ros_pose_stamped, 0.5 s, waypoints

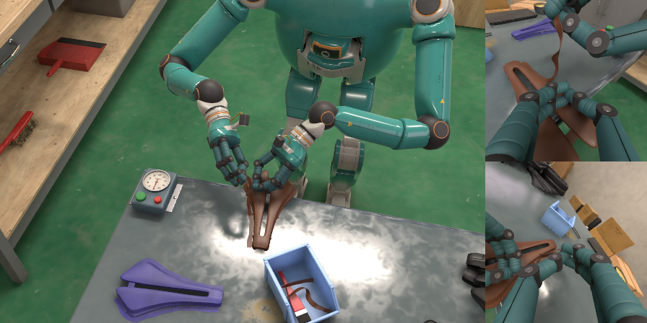R 639 -140 115, 79 52 -32, 58 -46 67, 0, tips 0 -3 145, 12 1 147, -12 2 146. L 589 -107 37, 64 -54 -54, -65 -76 -1, 0, tips 0 5 144, 12 -3 146, -12 -3 143. Camera 1410 85 1089, -63 -18 -75, -25 97 -2
right_pose: {position: {x: 0.6391, y: -0.1401, z: 0.1149}, orientation: {x: 0.629, y: 0.515, z: 0.580, w: 0.059}}
right_gripper: {position: 0.0000}
right_thumb: {thumb_x: 0.0000, thumb_y: -0.0026, thumb_z: 0.1448}
right_index: {index_x: 0.0115, index_y: 0.0007, index_z: 0.1467}
right_middle: {middle_x: -0.0115, middle_y: 0.0025, middle_z: 0.1461}
left_pose: {position: {x: 0.5895, y: -0.1071, z: 0.0374}, orientation: {x: 0.823, y: -0.305, z: 0.451, w: 0.163}}
left_gripper: {position: 0.0000}
left_thumb: {thumb_x: 0.0000, thumb_y: 0.0053, thumb_z: 0.1440}
left_index: {index_x: 0.0115, index_y: -0.0028, index_z: 0.1461}
left_middle: {middle_x: -0.0115, middle_y: -0.0028, middle_z: 0.1433}

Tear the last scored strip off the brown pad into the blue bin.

right_pose: {position: {x: 0.6420, y: -0.1406, z: 0.1128}, orientation: {x: 0.629, y: 0.515, z: 0.580, w: 0.058}}
right_thumb: {thumb_x: 0.0000, thumb_y: 0.0265, thumb_z: 0.1244}
right_index: {index_x: 0.0115, index_y: -0.0224, index_z: 0.1321}
right_middle: {middle_x: -0.0115, middle_y: -0.0203, middle_z: 0.1324}
left_pose: {position: {x: 0.5872, y: -0.1045, z: 0.0140}, orientation: {x: 0.833, y: -0.305, z: 0.433, w: 0.158}}
left_thumb: {thumb_x: 0.0000, thumb_y: 0.0045, thumb_z: 0.1433}
left_index: {index_x: 0.0115, index_y: -0.0029, index_z: 0.1457}
left_middle: {middle_x: -0.0115, middle_y: -0.0047, middle_z: 0.1457}
